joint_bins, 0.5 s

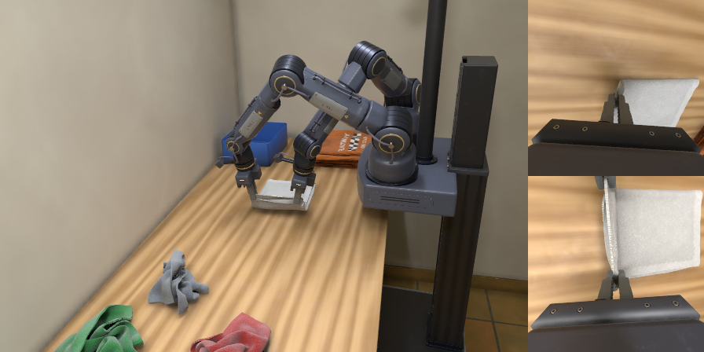R joints -73 78 -27 86 2 39 54, 365 154 65, 22 -18 -96, 5 -98 20, 9. L joints 3 57 0 84 -12 45 9, 520 165 66, -9 -21 -97, 6 -98 20, 6. Torso joints 575. Base. Camera -35 1531 809, 32 -85 -41, -94 -33 -5

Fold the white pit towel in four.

148 76 131 187 126 85 102 14 77 127 111 119 119 152 174 15 128 128 128 128
